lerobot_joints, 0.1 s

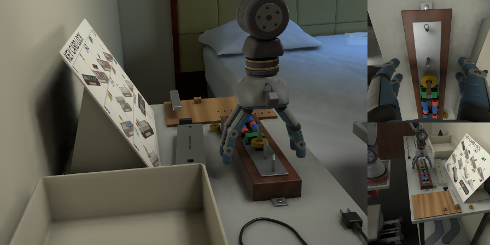R joints -6 16 138 3 26 4, 659 40 846, 0 2 -100, 100 -1 0, 121, tips 19 -68 148, 18 69 148, -18 69 148, -18 -69 148. Torso joints 341. Camera 855 799 1205, -6 -93 -36, -99 9 -5
{"j1.pos": -5.6, "j2.pos": 16.1, "j3.pos": 137.9, "j4.pos": 2.8, "j5.pos": 26.1, "j6.pos": 3.6, "grip.pos": 96, "thumb_x.pos": 18.8, "thumb_y.pos": -68.1, "thumb_z.pos": 147.9, "index_x.pos": 18.4, "index_y.pos": 69.2, "index_z.pos": 147.9, "middle_x.pos": -18.4, "middle_y.pos": 68.7, "middle_z.pos": 148.1, "ring_x.pos": -18.4, "ring_y.pos": -68.6, "ring_z.pos": 148.2, "t1.pos": 341.3}

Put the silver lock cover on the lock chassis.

{"j1.pos": -5.5, "j2.pos": 16.0, "j3.pos": 137.9, "j4.pos": 2.9, "j5.pos": 26.1, "j6.pos": 3.4, "grip.pos": 100, "thumb_x.pos": 18.8, "thumb_y.pos": -73.7, "thumb_z.pos": 146.6, "index_x.pos": 18.4, "index_y.pos": 73.1, "index_z.pos": 147.3, "middle_x.pos": -18.4, "middle_y.pos": 74.1, "middle_z.pos": 146.8, "ring_x.pos": -18.4, "ring_y.pos": -73.6, "ring_z.pos": 146.9, "t1.pos": 341.3}
